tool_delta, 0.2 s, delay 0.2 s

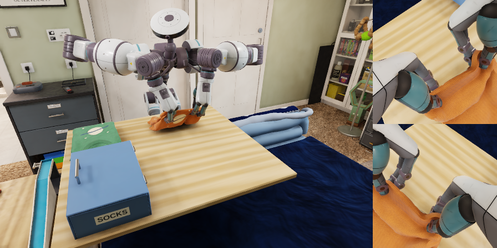R -92 446 937, -9 88 46, 52 44 -74, 3, tips 23 40 155, 31 63 155, 7 64 155. L 31 448 991, -26 88 41, -12 -45 89, 2, tips 21 -43 154, 30 -66 155, 6 -64 155. Base. Camera 1407, -1 46 89, 100 2 0

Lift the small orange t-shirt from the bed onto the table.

R492535506505501501497t502537486i498480491m500489494 L492466506494501500499t504466487i498519491m501511494 B500500500
